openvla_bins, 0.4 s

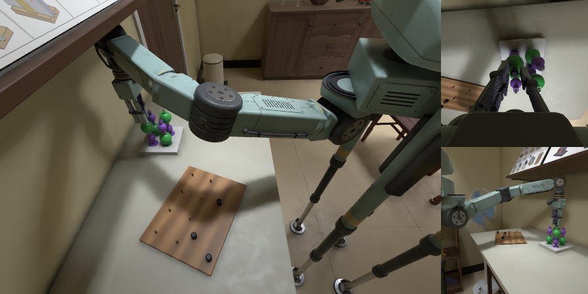R -272 -109 711, 5 69 73, 11 -72 68, 22. Base. Camera 583, -4 -69 -72

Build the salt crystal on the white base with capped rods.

128 127 126 128 128 128 57 128 128 128
